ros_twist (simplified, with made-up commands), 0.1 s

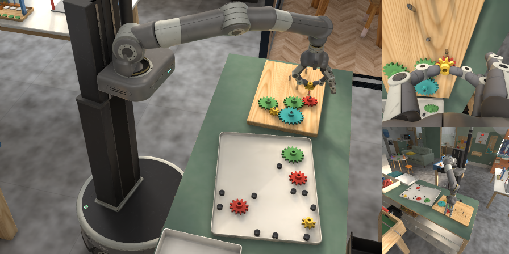R 653 442 94, 3 1 -100, 95 32 4, 18, tips 0 -23 158, 30 99 175, 0 18 160, -30 95 176. Base. Camera 950 -1252 1350, -34 66 -67, 89 46 0

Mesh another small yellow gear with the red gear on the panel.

twist: {linear: {x: 0.002, y: 0.055, z: -0.057}, angular: {x: -0.01, y: 0.00, z: 0.03}}
gripper: {position: 0.003}
thumb: {thumb_x: 0.000, thumb_y: 0.000, thumb_z: 0.000}
index: {index_x: 0.000, index_y: 0.000, index_z: 0.000}
middle: {middle_x: 0.000, middle_y: 0.000, middle_z: 0.000}
ring: {ring_x: 0.000, ring_y: 0.000, ring_z: 0.000}
cmd_vel: {linear: {x: 0.000, y: 0.000}, angular: {z: 0.00}}
